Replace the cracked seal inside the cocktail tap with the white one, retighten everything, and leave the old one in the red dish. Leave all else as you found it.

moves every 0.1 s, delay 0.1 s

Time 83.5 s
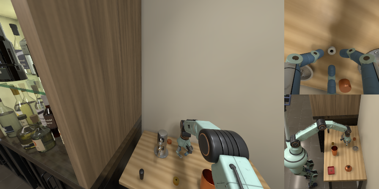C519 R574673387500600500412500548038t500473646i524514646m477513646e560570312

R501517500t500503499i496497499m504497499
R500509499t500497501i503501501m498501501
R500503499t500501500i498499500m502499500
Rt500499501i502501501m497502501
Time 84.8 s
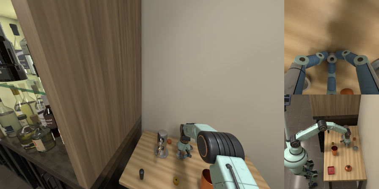C519 R575678387500600500412500548019t500483647i515509647m484509647e561572313

Rt500502499i497498499m503498499
Rt500505497i493496496m507496496
Rt500508495i489493493m511493493
Rm512494493
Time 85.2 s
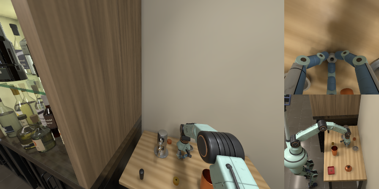C519 R574678387500600500412500548016t500485647i514508646m485508646e561572313

Rm511494494
Ri490495495
Rm510494495
Ri489496495
hold
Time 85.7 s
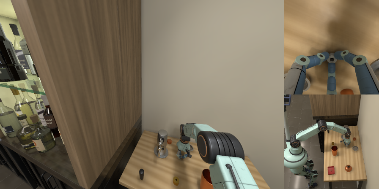C519 R574678387500600500412500548016t500485646i514507646m485508646e561572313

R500500500
R500493500
R500484500
R500478500
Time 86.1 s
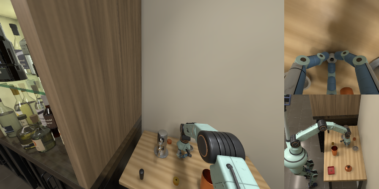C519 R574675387500600500412500548016t500485646i514508646m485508646e560570312

R500473500501500500500
R498466500506497499500
R495459499512494498500
R489452496519491496500
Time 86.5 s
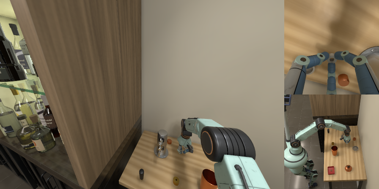C519 R573661387501600509410497544016t500485646i514508646m485508646e559558305

R484449494524489495500
R479451493523487494500
R475453493520485493500
R470455493515483494500
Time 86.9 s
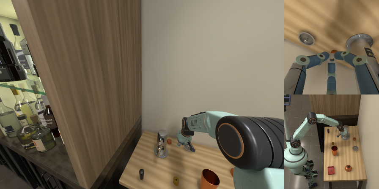C519 R565639385505590542403494524016t500485646i514508646m485508646e552537285

R466457492510483494500
R463460492501483495500
R461464492493484496500
R458467492486483496500
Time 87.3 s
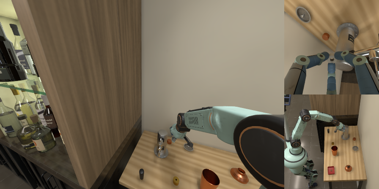C519 R549621382500588547400501498016t500485646i514508646m485508646e548530273

R457473490480483496500
R459483491475485496500
R465494493474487497500
R477506496478490498500
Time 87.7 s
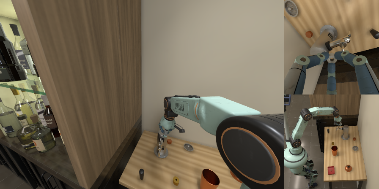C519 R531613377499599516403503475016t500485646i514508646m485508646e543535282

R488513498483493498500
R496510499491497499500
R499504499497499500500
hold
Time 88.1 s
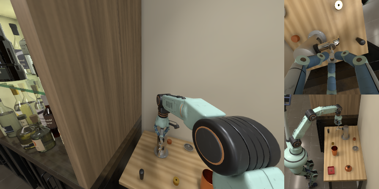C519 R528617375500600500405500468016t500485646i514508646m485508646e541542290

hold
hold
R501502501
R501503501
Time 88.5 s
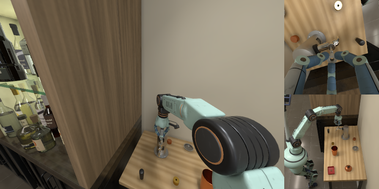C519 R528617375500600500405500468016t500485646i514508646m485508646e541542291

R501504500
R500505500
R500504500
R500504500
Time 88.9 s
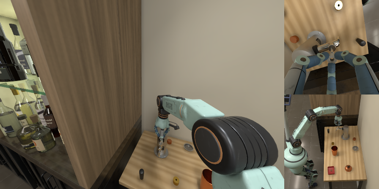C519 R528619376500600500405500468016t500485646i514508646m485508646e541542291

R500504500i489496494m511493494
R500504500
hold
R500501500
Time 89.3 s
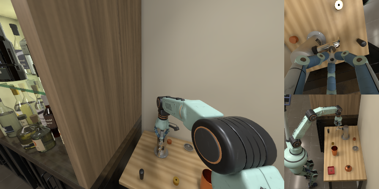C519 R529620376500600500405500468016t500485646i513508646m485508646e541542291

hold
hold
R500507500
R500514500
R500518500i490496495m512495494
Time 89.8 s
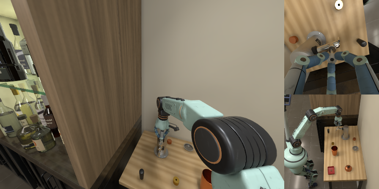C519 R528622376500600500405500468016t500485646i513508646m485508646e540543292

R500518500
R500516500
R500512500
R500506500
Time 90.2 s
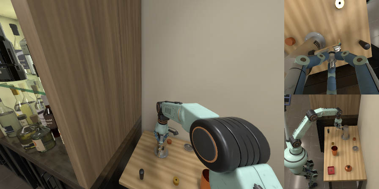C519 R528630376500600500405500468016t500485646i513508646m485509646e540544293

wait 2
Rt500503499i495498498m506497498
Rt500499500i499500500m500499500
Rt500498500i502501500m498501500
Rt500496500i503502500m497502500
Rt500496500i504502500m497502500
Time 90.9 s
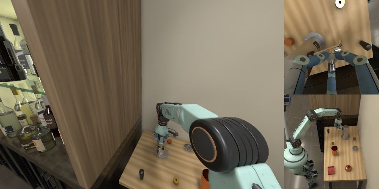C519 R528630376500600500405500468019t500484646i515509646m484509646e540544293

hold
Rt500497500
hold
R500495500500499500500t500488500i510506500m491505500
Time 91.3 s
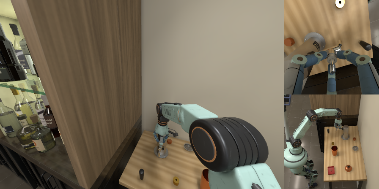C519 R528631376500600500405500468026t500479646i518511646m481511647e540544293

R500485500500497500500t500488500m490505500
R500474500500495500500
R500467500500492500500
R503468497503489500500
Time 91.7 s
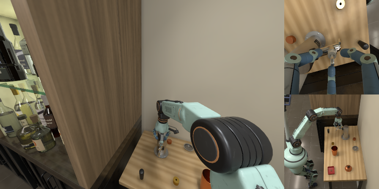C519 R529623376500600500407500463048t500468646i527516646m472516647e541542291

R507474491509487500500
R514489481515486500500t500499500i501501500m499501500
R521506472521486500500
R525521465523486498500i501500500
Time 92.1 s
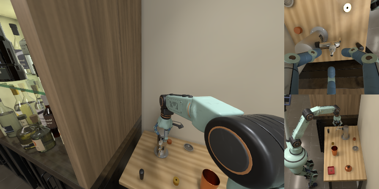C519 R533615370498599517416508446050t500467646i528517646m471516647e544530273

R525533462521486496500
R523542466514486494500
R521548470505486493500
R517551474497487493500
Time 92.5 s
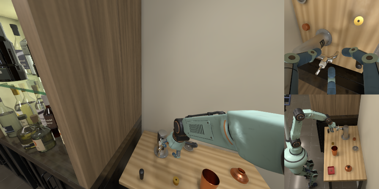C519 R543630356498591541431529434051t500466646i529517646m470517647e547524260

R514553479489487493500
R511553485483487494500
R508552490478488496500
R505544495478490498500
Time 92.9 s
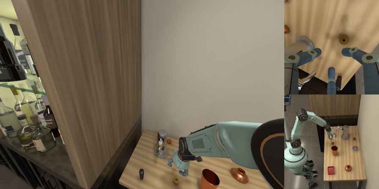C519 R549653347500597524448520417051t500466646i529517646m471517647e548531276

R502532498482493499500
R501519499488495499500
R500508500
R500502500499500500500
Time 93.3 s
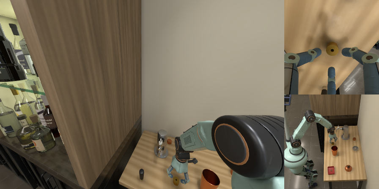C519 R550666346500600500457500410051t500466646i529517646m471517647e548539287

hold
hold
R499513500t500501500i498499500m503499499
R499525500t500507498i491495497m510495497
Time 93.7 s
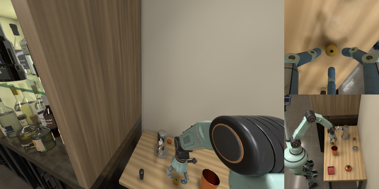C519 R550666346500600500457500410051t500466646i529517646m471517647e548540289

R499527500t500503499i496498499m504498499
R500522500t500508498i490494497m510494497
R500513500t500501500i499499500m501499500
Rt500498502i504502502m496502502
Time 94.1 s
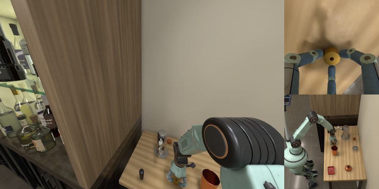C519 R550677346500600500457500410035t500472645i522512644m479513644e548545294

Rt500496502i507504503
Rt500502501i499500502m501500502
Rt500505500
Rm505497500
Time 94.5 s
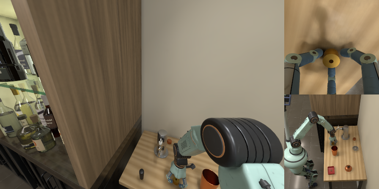C519 R550677346500600500457500410041t500472646i525514647m476514647e548545294

Rt500505500i495497499m505497499
Rt500505500i495497500m505497500
Rt500499500i498499500m502499500
Rt500505498i492495497m508495497
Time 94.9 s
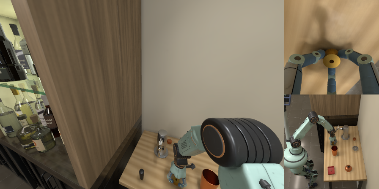C519 R550677346500600500457500410032t500476647i521512647m480512647e548545294

Rt500512495i485491492m515491492
Rt500517492i479488488m521488488
Ri480489489m520489489
Rm519489489
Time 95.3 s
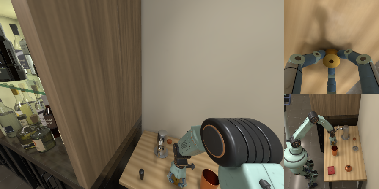C519 R550677346500600500457500410029t500477646i520511646m481511646e548545294

hold
hold
R500492500
R500483500
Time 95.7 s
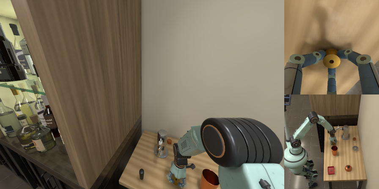C519 R550676346500600500457500410029t500477646i520511646m481511646e548544294

R500477500
R500474500501499500500
R499465501505498500500
R498456502511497500500
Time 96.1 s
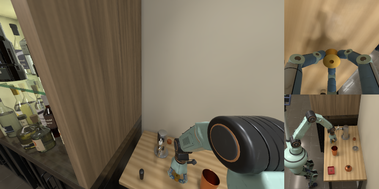C519 R549664346500600504458503409029t500477646i520511646m481511646e548537285

R495449505518495500500
R492446510523494499500
R490446514522493499500
R487447518518491499500
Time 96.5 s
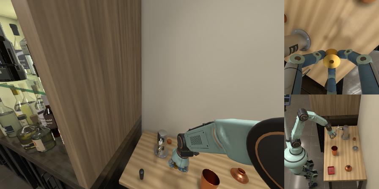C519 R546640351500594534467532411029t500477646i520511646m481511646e547525264

R483450524511490498500
R480452529503491498500
R477456533494491498500
R475462535486491497500
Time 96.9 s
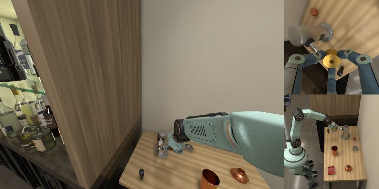C519 R538619363497592539480538410029t500477646i520511646m481511646e546524261

R475473536479491497500
R477487533475493497500
R484502522478494497500
R492512511485496498500
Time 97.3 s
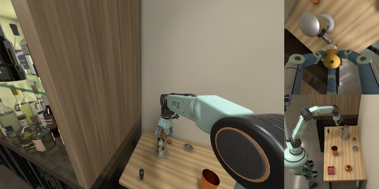C519 R529613374499600507492507401029t500477646i520511646m481511646e542537284

R497510503492498499500
Rt500515494m518487489
hold
hold
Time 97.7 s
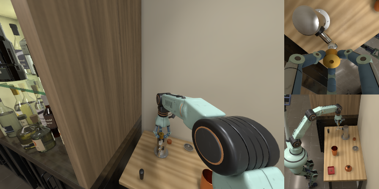C519 R528615375500600500494500400029t500477646i520511646m481511646e540542290

R500501501
R500502501
R500504500
R500505500
